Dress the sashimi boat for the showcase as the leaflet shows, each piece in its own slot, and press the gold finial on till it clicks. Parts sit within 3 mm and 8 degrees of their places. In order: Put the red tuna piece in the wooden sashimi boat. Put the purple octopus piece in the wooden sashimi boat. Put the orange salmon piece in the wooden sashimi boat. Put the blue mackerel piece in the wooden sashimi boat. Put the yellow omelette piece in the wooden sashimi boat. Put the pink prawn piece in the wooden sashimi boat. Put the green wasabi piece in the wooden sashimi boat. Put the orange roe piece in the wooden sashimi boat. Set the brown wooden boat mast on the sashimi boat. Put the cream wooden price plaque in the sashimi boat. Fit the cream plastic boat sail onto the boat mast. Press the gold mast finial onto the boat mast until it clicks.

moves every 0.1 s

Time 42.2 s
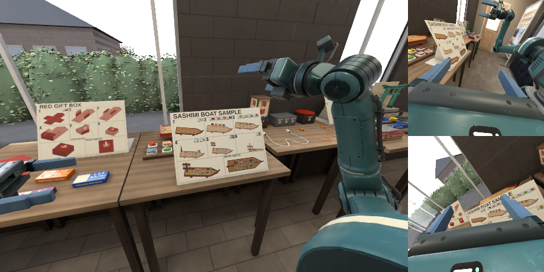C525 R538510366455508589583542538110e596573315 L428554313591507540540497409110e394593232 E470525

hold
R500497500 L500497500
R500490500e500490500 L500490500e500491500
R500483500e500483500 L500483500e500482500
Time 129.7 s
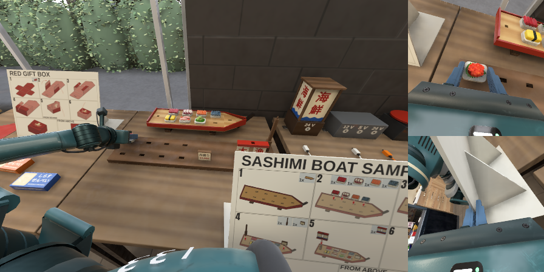C540 R609579271411544484509550586003e632521218 L420604374506564577600501492051e375545275 E520540

L501466500
L506464502
L513467503
L524474506
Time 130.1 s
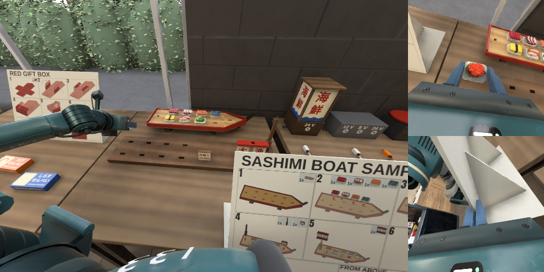C540 R609579271411544484509550586003e632521218 L424589375506564577600501492051e374544273 E520540

L534483509500501500500
L543492512
L550497514
L552500514e526489546
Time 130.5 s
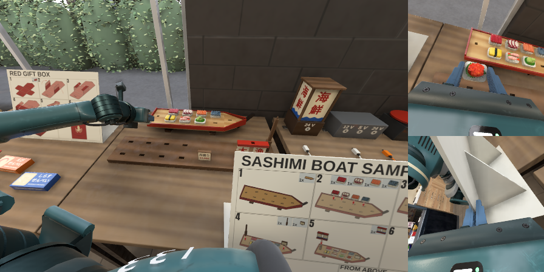C540 R609579271411544484509550586003e632521218 L444586380507564577600500491051e381541289 E520540

L554499514e530487546
L552499514e535488544
L553500514e538489541
L553500514
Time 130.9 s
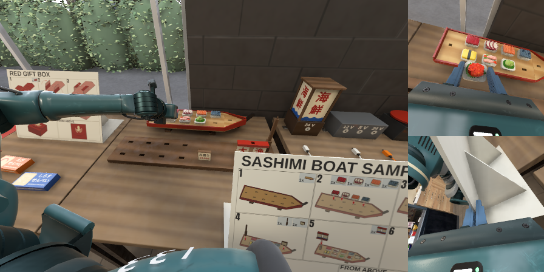C540 R609579271411544484509550586003e632521218 L466586386506564577600501491051e396536308 E520540

L553499513
L553499513500501500500
L553500514
L554499514e549497523
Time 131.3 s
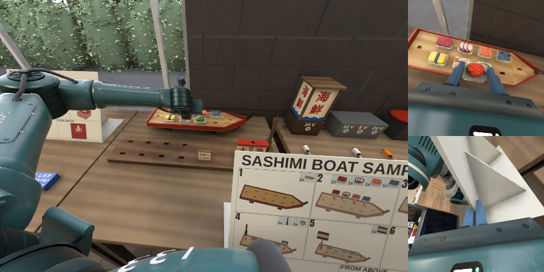C540 R609579271411544484509550586003e632521218 L490586393507564577600501490051e415535322 E520540

L552500513e550498519
L549500513501501499500e546499514
L543504511e542503510
L531512508e531507506
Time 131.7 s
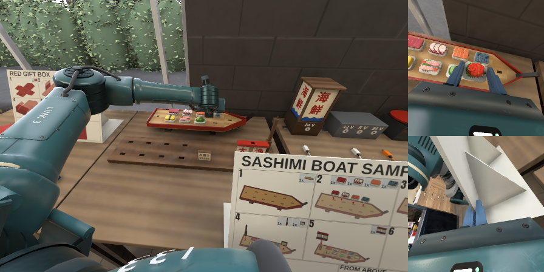C540 R609580271411544484509550586003e632521218 L510587398508564577599500490051e436535328 E520540

L521519506e523512504
L510519504
L503516501
L500509500
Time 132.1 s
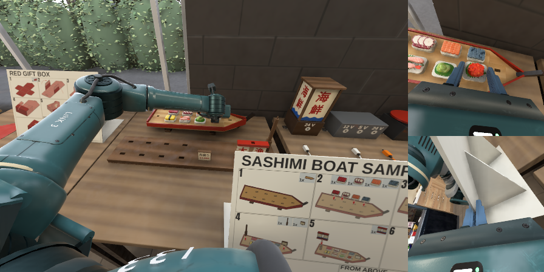C540 R609579271411544484509550586003e632521218 L513595399508563577599500490051e442539330 E520540

hold
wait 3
L500501500
L500503499
L500505499499500500500
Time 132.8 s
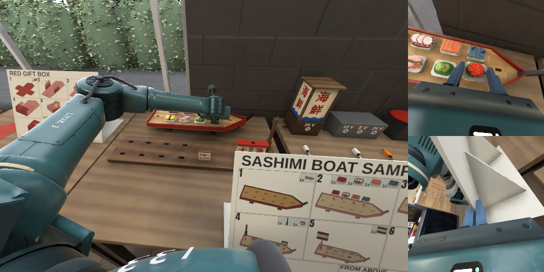C540 R609579271411544484509550586003e632521218 L514596399508563577599500490051e443540330 E520540

L499506500
L500505500
L500505500
L500505500
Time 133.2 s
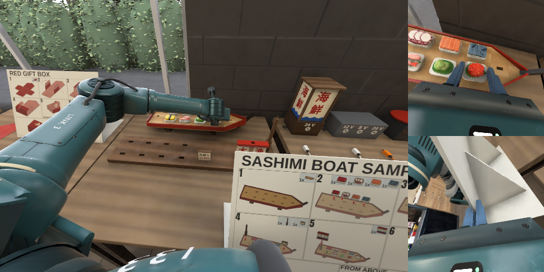C540 R609579271411544484509550586003e632521218 L513598399508564576599500490051e443541330 E520540

L500506500
L500505500
L500504500
L500503500
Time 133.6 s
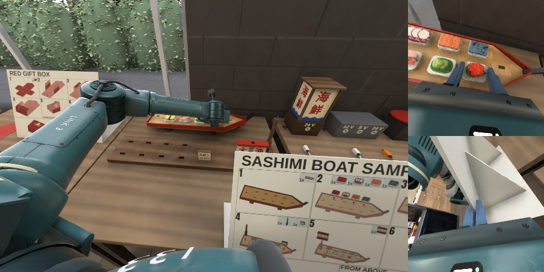C540 R609579271411544484509550586003e632521218 L513600399508564576599500490051e443542330 E520540

hold
hold
hold
L500500500500500500510
L500500500500500500508
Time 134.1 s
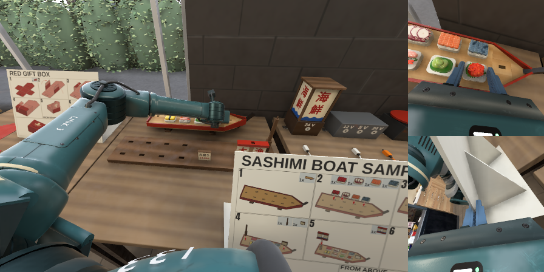C540 R609579271411544484509550586003e632521218 L513601399508564576599500490051e443542330 E520540

hold
hold
hold
hold
L499491500
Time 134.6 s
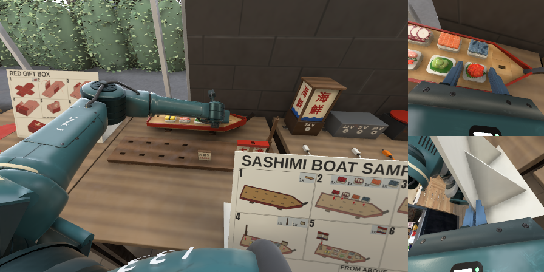C540 R609579271411544484509550586003e632521218 L513601399508564576599500490059e443542330 E520540

L500480499
L501469498
L505464496500500500486
L515466488501500500500e507480499
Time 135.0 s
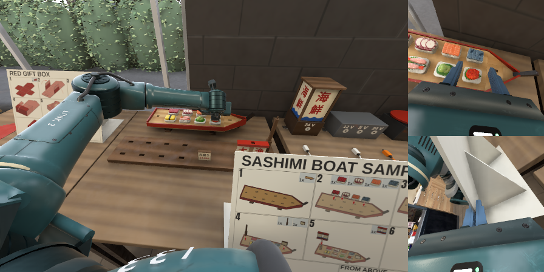C540 R609579271411544484509550586003e632521218 L514589398508564577599500490055e442537330 E520540

L528473479502500500500
L536477473
L540479470502499500500
L540480470503499500500
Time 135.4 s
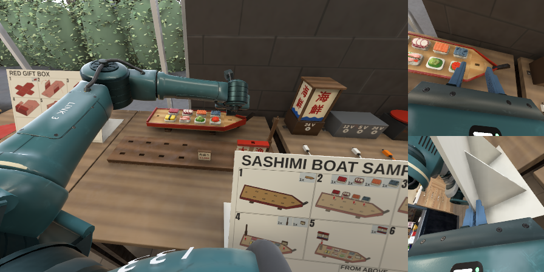C540 R609579271411544484509550586003e632521218 L529578388508562578600500490045e452531329 E520540

L540481470
L541480469502500500500
L540480470502500500500e539488490
L540480470502499500500
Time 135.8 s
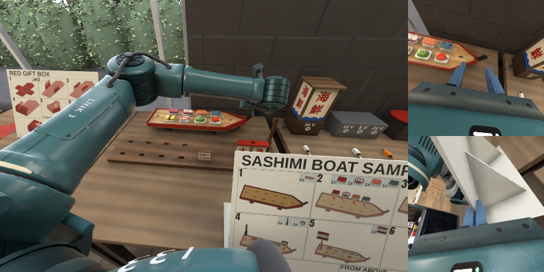C540 R609579271411544484509550586003e632521218 L546569375507559580600501490045e468527326 E520540

L540481470502499500500
L535489473502500500500
L529496478502500499500
L518505487
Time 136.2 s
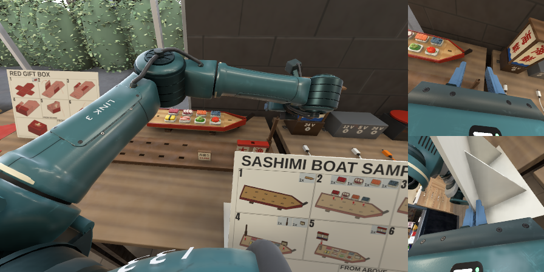C540 R609579271411544484509550586003e632521218 L561564363507557582600501492045e483525320 E520540

L508511494
L501509499
hold
hold
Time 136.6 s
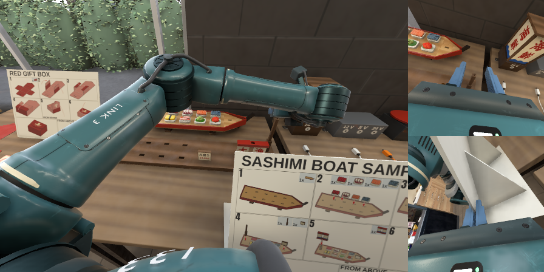C540 R609579271411544484509550586003e632521218 L563567362507557582600500492045e486527319 E520540

hold
hold
L501507502
L502513504
L502518503
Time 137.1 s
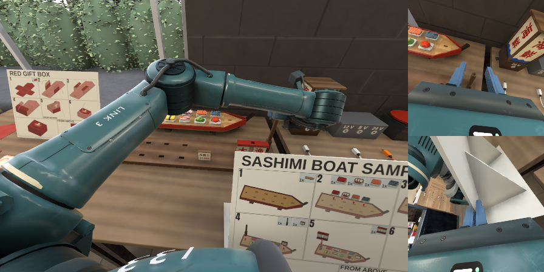C540 R609579271411544484509550586003e632521218 L564571363507557582600500492045e486529319 E520540

L500519501
L500519500
L500519500
L500520500
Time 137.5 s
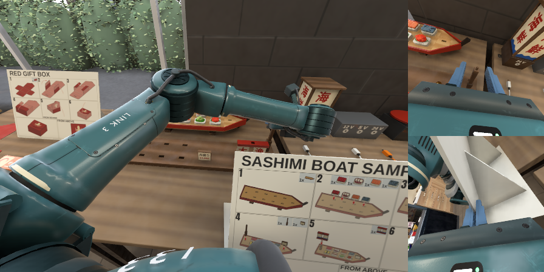C540 R609579271411544484509550586003e632521218 L564580363507557582600500492045e487533320 E520540

L500520500
L500515500
L500512500
L500507500
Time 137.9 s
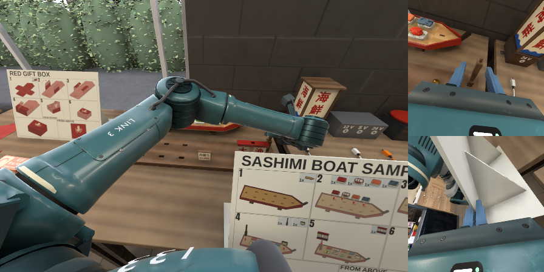C540 R609579271411544484509550586003e632521218 L564586363507557582600500492045e487537320 E520540

hold
hold
L500499500500500500460
L500499500500500500460
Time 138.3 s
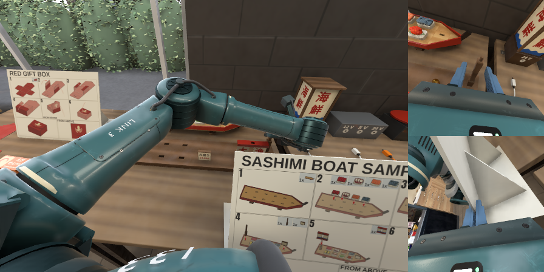C540 R609579271411544484509550586003e632521218 L564586363507557582600500492037e488537320 E520540

L500500500500500500460
hold
hold
hold
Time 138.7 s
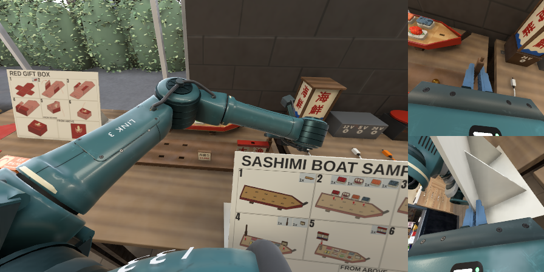C540 R609579271411544484509550586003e632521218 L564586363507557582600500491010e488537320 E520540

hold
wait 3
L500491500
L499481500
L499472500
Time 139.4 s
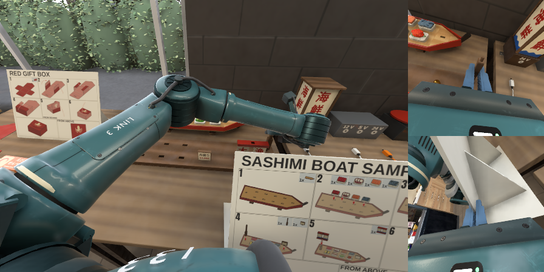C540 R609579271411544484509550586003e632521218 L564582363507557582600500491009e487535320 E520540

L499469501
L496467502
L490468504
L481474508e481481506
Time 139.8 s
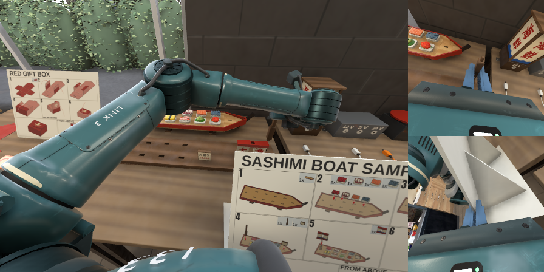C540 R609579271411544484509550586003e632521218 L562569364507557582600500491009e484528320 E520540

L473481511
L464490515
L456496519
L452499521
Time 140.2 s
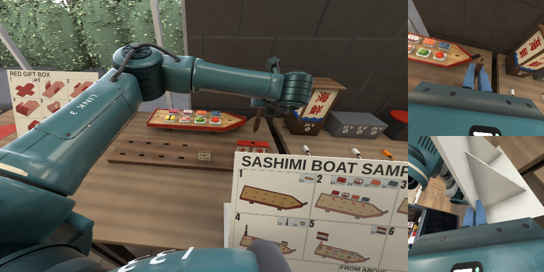C540 R609580271411543484509550586003e632521218 L547564370507557582600500491009e469524325 E520540

L453500520
L453500520
L452500520
L452500520500501500500e454500499
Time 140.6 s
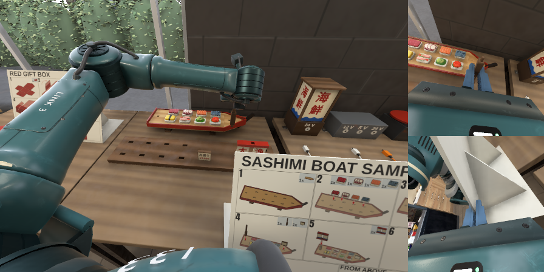C540 R609580271411544484509550586003e632521218 L526563379507557582600500491009e448524328 E520540

L453500520e455500496
L453500520e455500493
L453500520500500501500
L452499520
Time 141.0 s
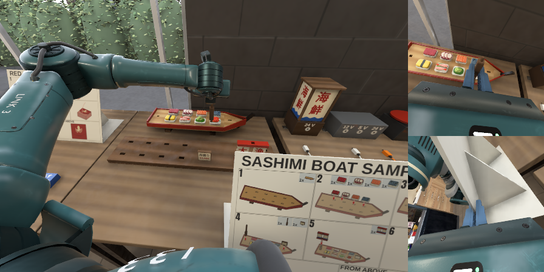C540 R609579271411544484509550586003e632521218 L506563387508557582600500490009e429524325 E520540

L452500520
L452500520
L453500519
L452500520e467505483
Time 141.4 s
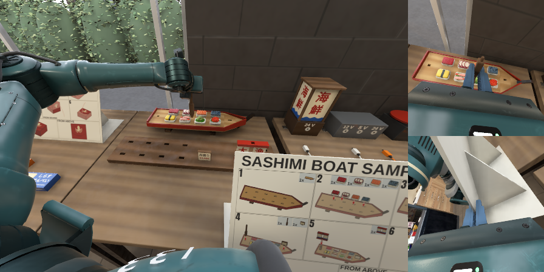C540 R609579271411544484509550586003e632521218 L485563395508557582600501490009e413528319 E520540

L453500520e471504483
L452500520500500500500e472505482
L453499519e477506484
L458499518e481506486
